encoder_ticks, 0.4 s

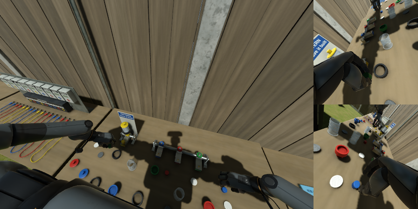R joints 1 82 -43 114 106 -35 -75, 343 -311 65, 1 0 -100, 20 98 0, 37, tips 17 20 124, 26 73 125, 6 74 124, -15 74 121. L joints -8 94 -36 106 133 -27 -83, 347 424 88, 0 2 -100, -57 82 1, 17, tips 17 -30 123, 25 -61 125, 6 -64 126, -13 -55 121. Torso joints 832. Base. Camera 129 24 773, 70 21 -68, 29 -96 0
2054,2983,1559,3341,3259,1646,1193,37,17,20,124,26,73,125,6,74,124,-15,74,121,1961,3117,1635,3256,3565,1738,1103,17,17,-30,123,25,-61,125,6,-64,126,-13,-55,121,832,0,0,2048

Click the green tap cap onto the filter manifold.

2055,2978,1557,3336,3258,1646,1190,37,17,20,124,26,74,125,6,74,124,-16,75,121,2112,3108,1471,3426,3251,1822,1410,1,20,-51,116,24,-49,121,6,-52,121,-13,-55,121,835,0,0,2048
